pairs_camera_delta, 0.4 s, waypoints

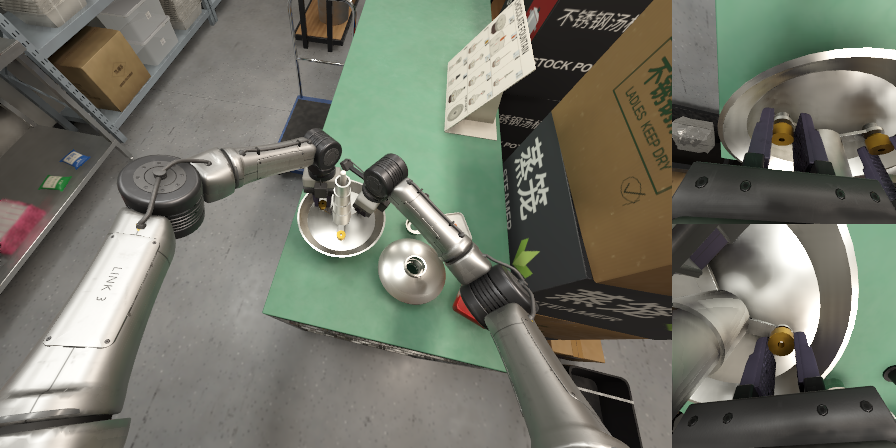R 81 -49 714, -16 32 93, 56 -75 35, 23. L -37 -70 724, -1 59 81, 100 7 -3, 23. Base. Camera 715, 0 -43 -90

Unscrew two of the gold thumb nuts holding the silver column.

R: position x=+1 y=-3 z=+1 rotation rx=+0.0 ry=-6.1 rz=-12.8 grip=-23 | L: position x=-3 y=+0 z=+0 rotation rx=+0.0 ry=-6.1 rz=-12.8 grip=-23 | base forward=+0 left=+0 turn_left=+0.0
